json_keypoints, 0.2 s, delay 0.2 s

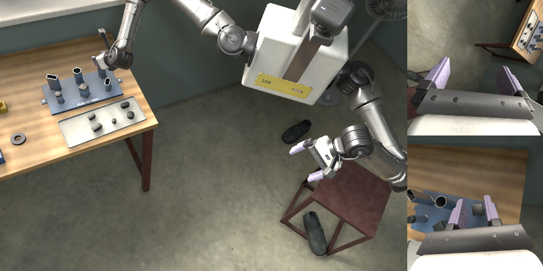R 84 -735 125, -38 -68 -63, -87 49 0, 35. L 427 83 318, 17 -54 -83, -51 -77 39, 94. Camera 968 -264 1175, -53 2 -85, -22 96 16
{"right": {"points": [129.4, -653.9, 200.7, 108.3, -748.8, 125.1, 60.0, -721.8, 124.9]}, "left": {"points": [406.4, 147.4, 417.4, 397.9, 39.3, 340.6, 455.6, 126.7, 295.8]}}

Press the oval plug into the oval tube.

{"right": {"points": [187.8, -601.4, 200.6, 162.3, -696.6, 123.1, 104.2, -653.5, 123.1]}, "left": {"points": [406.3, 147.3, 417.4, 397.9, 39.2, 340.6, 455.5, 126.7, 295.7]}}
